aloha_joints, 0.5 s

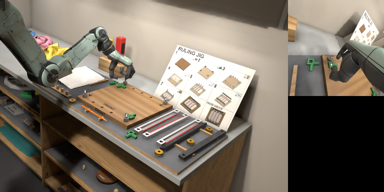R joints -9 28 86 -30 -87 42, 733 13 830, 1 -6 -100, 78 -63 5, 19, tips 23 29 129, 23 81 131, 8 54 77, -13 51 70. Torso joints 577. Base. Camera -309 -936 1406, 72 55 -42, 64 -76 12
[-0.165, 0.485, 1.504, -0.527, -1.520, 0.731, 0.17, 0.023, 0.029, 0.129, 0.023, 0.081, 0.131, 0.008, 0.054, 0.077, -0.013, 0.051, 0.070, 0.577, 0.000, 0.000, 0.000]

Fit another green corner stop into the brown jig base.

[-0.200, 0.493, 1.471, -0.470, -1.379, 0.308, 0.17, 0.023, 0.029, 0.128, 0.022, 0.083, 0.130, 0.008, 0.052, 0.089, -0.013, 0.049, 0.080, 0.577, 0.000, 0.000, 0.000]
